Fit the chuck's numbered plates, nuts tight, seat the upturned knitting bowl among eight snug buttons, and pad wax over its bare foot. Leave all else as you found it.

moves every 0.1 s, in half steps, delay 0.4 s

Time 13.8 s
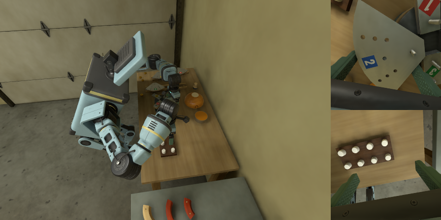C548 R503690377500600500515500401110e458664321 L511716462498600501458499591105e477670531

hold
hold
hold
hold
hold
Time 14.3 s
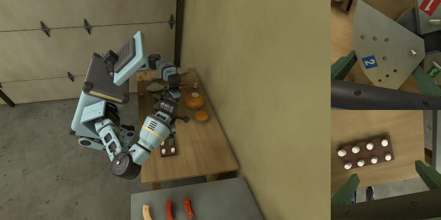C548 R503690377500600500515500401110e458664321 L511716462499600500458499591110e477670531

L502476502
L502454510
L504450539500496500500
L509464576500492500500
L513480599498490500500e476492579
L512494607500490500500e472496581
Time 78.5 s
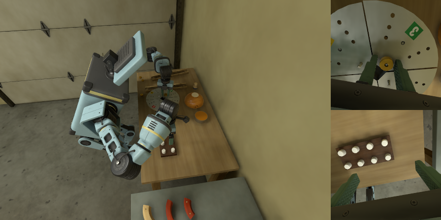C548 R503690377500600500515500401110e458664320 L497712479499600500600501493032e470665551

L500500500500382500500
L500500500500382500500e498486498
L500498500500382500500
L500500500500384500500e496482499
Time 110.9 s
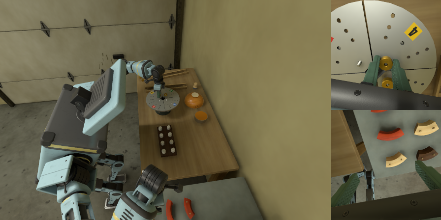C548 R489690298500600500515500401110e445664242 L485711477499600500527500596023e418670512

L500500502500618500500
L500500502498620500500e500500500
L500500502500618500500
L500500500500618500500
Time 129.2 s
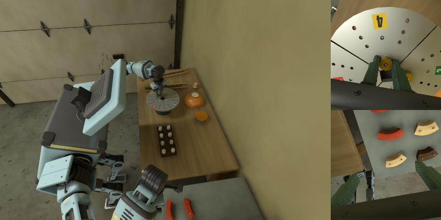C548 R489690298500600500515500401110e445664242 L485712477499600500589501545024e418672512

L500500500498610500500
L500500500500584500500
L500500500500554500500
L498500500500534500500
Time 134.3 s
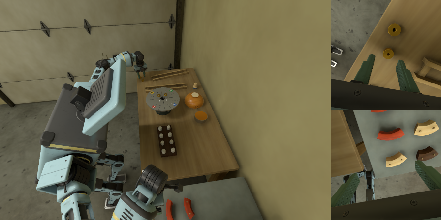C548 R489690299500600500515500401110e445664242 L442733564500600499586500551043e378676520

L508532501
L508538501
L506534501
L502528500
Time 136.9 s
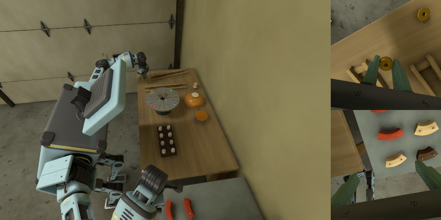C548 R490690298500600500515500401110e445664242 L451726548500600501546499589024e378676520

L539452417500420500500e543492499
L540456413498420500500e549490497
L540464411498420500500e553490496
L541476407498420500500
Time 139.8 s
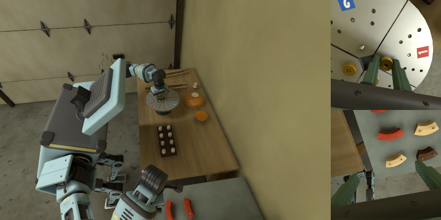C548 R490690298500600500515500401110e445664242 L487711464499600500411499454024e425672508

L500502500498596500500
L498502500500614500500e498498502
L498502500500616500500
L498502500500616500500
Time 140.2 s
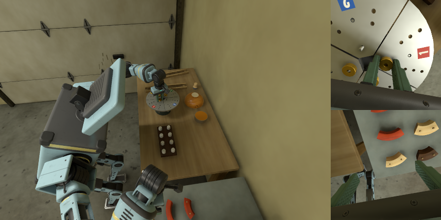C548 R489690298500600500515500401110e445664242 L487711464499600500409499457024e425672508

L498502500500616500500
L498502500498616500500e500500500
L498502500498616500500
L498502500500616500500
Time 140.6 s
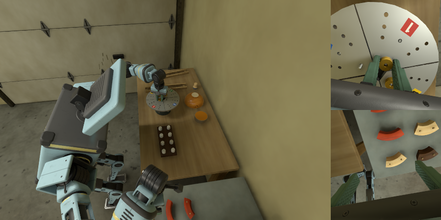C548 R490690298500600500515500401110e445664242 L487711464499600500408499539024e425673508

L498502500500618500500
L498502500498618500500e498500502
L498502502498616500500
L498502502498616500500
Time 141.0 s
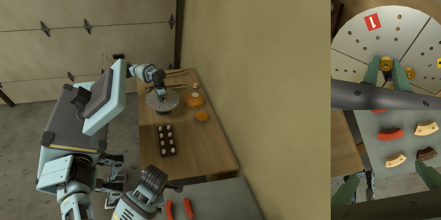C548 R490690298500600500515500401110e445664242 L487711464499600500470500595024e425673508

L498502502500614500500
L498502502500616500500e502498498
L498502502500616500500
L498502502500616500500
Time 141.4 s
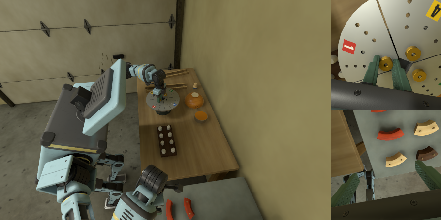C548 R489690298500600500515500401110e445664242 L487711464499600500554501584024e425674508

L498502502500616500500
L500502502500616500500e500498500
L500502502500616500500
L500502502500614500500
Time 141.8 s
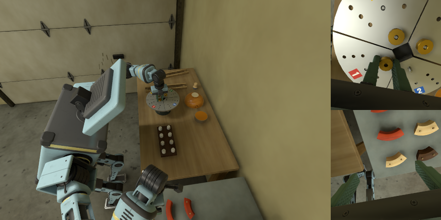C548 R490690298500600500515500401110e445664242 L487712464499600499599501513024e426674508

L500502502500616500500
L500502502498616500500e498498502
L500502502498616500500
L500502502498616498500
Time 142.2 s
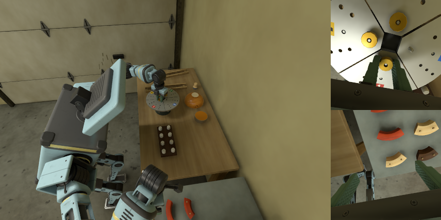C548 R489690298500600500515500401110e445664242 L487712464499600500574501433024e426675508

L500502500498608498500
L500502500500566500500
L500502500500524500500
hold
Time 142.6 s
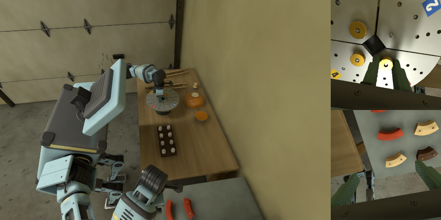C548 R489690298500600500515500401110e445664242 L487712464499600500497500400024e426675508

hold
L500502500500502500510
L500500500500496500508
L500498500500454500500e500492500
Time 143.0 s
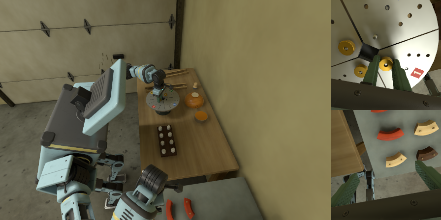C548 R489690298500600500515500401110e445664242 L487712464499600500457500410024e426676508

L500494500500408500500e493474503
L500496500500388500500
L500498500500382500500e500488500
L500502500500380502500
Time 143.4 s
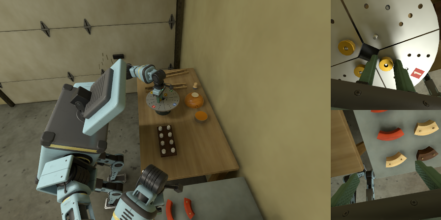C548 R490690298500600500515500401110e445664242 L487712464499600500462500407032e426676508

L500498500500382500500
L500498500500384500500e496492501
L500502502500382500500
L500500502500382500500
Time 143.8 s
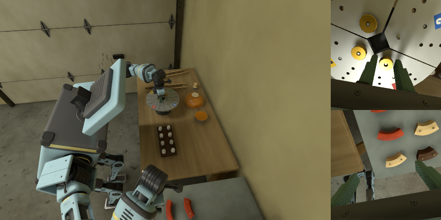C548 R489691298500600500515500401110e445664242 L487711464499600500544500410032e425672508

L498502500500382502500
L500498498500382502500e498494502
L500500498500384502500
L500500500500384500500
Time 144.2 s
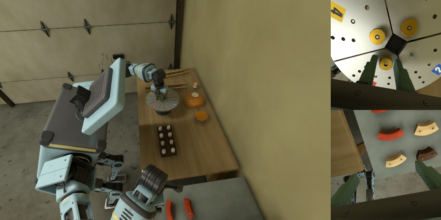C548 R489690298500600500515500401110e445663242 L487711464500600500597500476032e425671508

L500500500500382500500e500496500
L500500500500382502500
L500500500500382502500
L500500500500382500500e500494500
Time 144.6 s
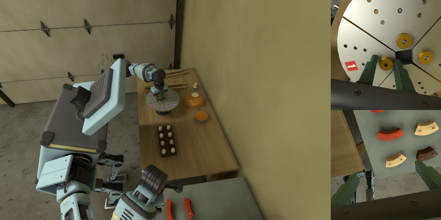C548 R489690298500600500515500401110e445664242 L487711464499600499580501560032e425671508

L500500500502382500500
L500498500500382500500
L500498500500382500500e500492500
L500502500500382502500
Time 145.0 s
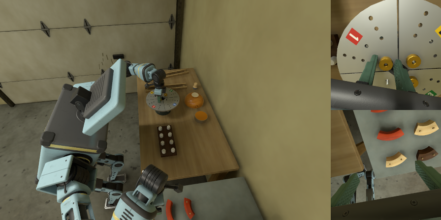C548 R489690298500600500515500401110e445664242 L487711464499600499505501600032e425671508

L500500500500382500500
L500500500500384500500e500492500
L500500502500382500500
L500500500500382500500
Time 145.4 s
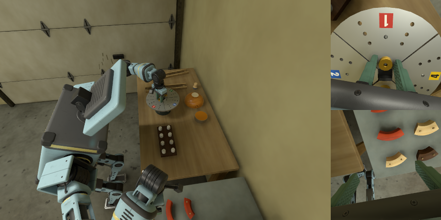C548 R490690298500600500515500401110e445665242 L487711464499600500426500567032e425670508

L500502500500390502467
L500500500500430500500
L500500500500480500500
L500500500500542500500e500494500
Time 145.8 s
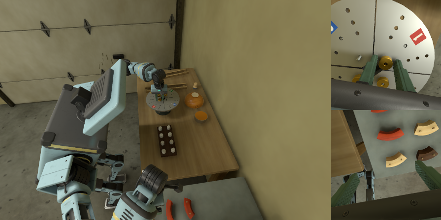C548 R489690298500600500515500401110e445664242 L487711464499600500401499485032e424668508

L500500500500592500500
L500500500500614500500
L500500500500616500500
L498500500498618500500e498502502
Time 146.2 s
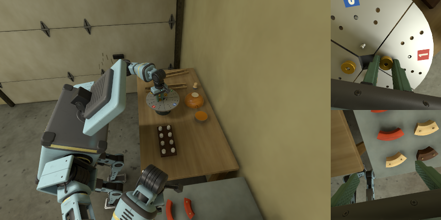C548 R489690298500600500515500401110e445664242 L487711464499600500413499451024e424669508

L498500500498618500500
L498500500500618498500
L498500500500618498500e498502502
L498500500500618500500
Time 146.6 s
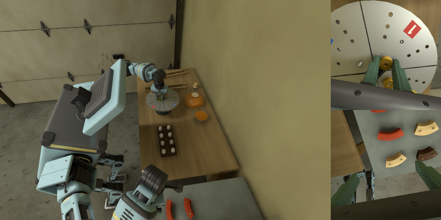C548 R490690298500600500515500401110e445664242 L487711464499600500405499531024e425669508

L498500500500618500500
L498500500500620500500e498502502
L498500500500618500500
L498500500500618500500
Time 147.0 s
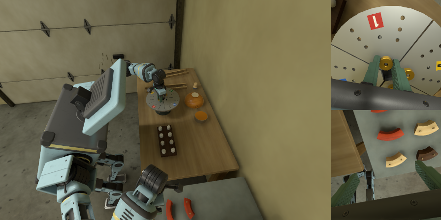C548 R490690298500600500515500401110e445664242 L487711464500600500464500593024e425670508

L498500502500618500500
L498500502500618500500e500500500
L498500502500618500500
L498500502500618500500
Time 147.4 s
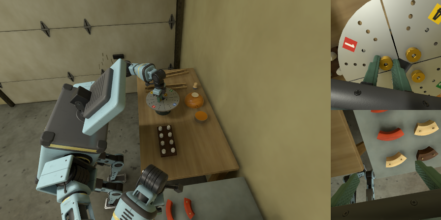C548 R490690298500600500515500401110e445664242 L487711464500600500549501587024e425671508

L498500502500618500500e500500500
L498500502500616500500
L500500502500616500500
L500500502500618500500
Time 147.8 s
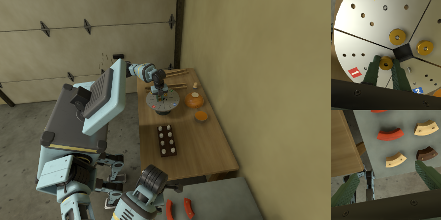C548 R490690298500600500515500401110e445664242 L487711464499600499599501517024e425671508

L500500502500618498500e498498502
L500500502500616498500
L500500502500618500500
L500500502498618500500
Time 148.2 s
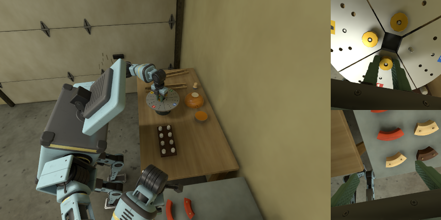C548 R490690298500600500515500401110e445664242 L487711464499600500576501435024e425672508

L500500500498612500500e500498500
L500500500500570500500
hold
hold
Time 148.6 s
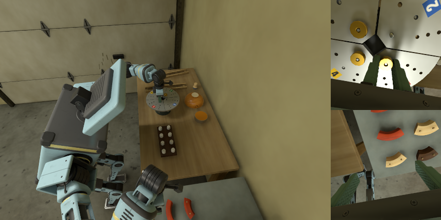C548 R490690298500600500515500401110e445664242 L487711464499600500498500400024e425673508

hold
L500500500500502500510
L500500500500496500509
L500500500500454500500
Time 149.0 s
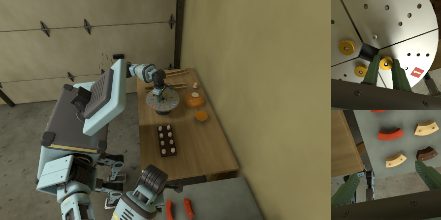C548 R490690298500600500515500401110e445664242 L487711464499600500457499410024e425673508

L500500500500408500500
L500500500500386500500e500496500
L500500500500384500500
L500498500500384500500
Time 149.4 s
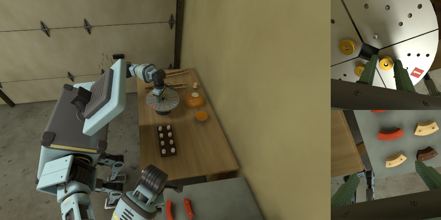C548 R489690298500600500515500401110e445664242 L487711464499600500462499408033e425673508

L500500500500382500500e496494501
L500500500500382502500
L500500500500382502500
L498504500500382502500
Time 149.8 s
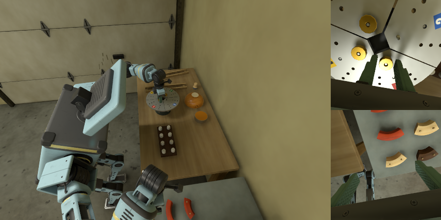C548 R489690298500600500515500401110e445665242 L487711464499600499543500410033e425673508

L500500500502382500500e495494503
L500500500502382500500
L500498500500382500500
L500498500500384500500e500496500
